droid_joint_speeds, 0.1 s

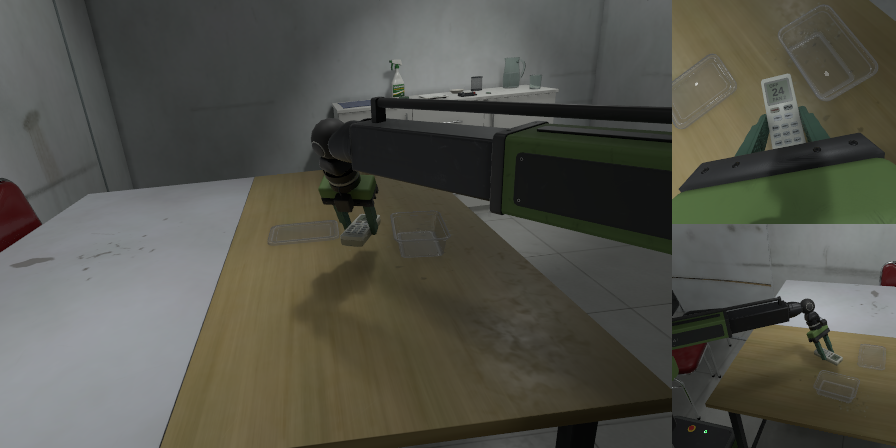R joints 56 243 -26 -76 -117, 417 -747 88, -22 -43 -88, -89 45 0, 51. Torso joints 562. Camera 517 174 459, -5 -93 -36, -99 8 -8

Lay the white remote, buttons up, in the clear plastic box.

[0.26, -0.063, 0.15, 0.24, -0.57, 0.59, 0.000]
